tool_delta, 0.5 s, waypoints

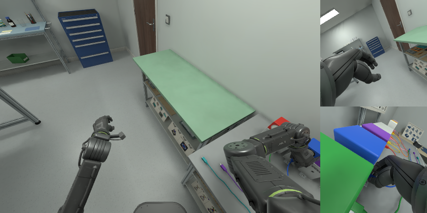R 649 608 210, 24 96 15, 52 0 -85, 7, tips 12 31 104, 19 50 106, 5 49 105, -9 36 47, -18 35 43. L -234 497 334, 3 85 52, 48 45 -76, 21, tips 13 -22 105, 20 -57 105, 6 -56 105, -8 -34 55, -18 -33 50. Base. Head 0 48. Camera 1513, 0 74 67, 100 0 0

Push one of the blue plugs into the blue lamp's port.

R499500498500500500507t500496500i500504500m500504501r500500500l500500500 L502500502500500500499t500500500i500500500m500500500r500500500l500500500 B500500500
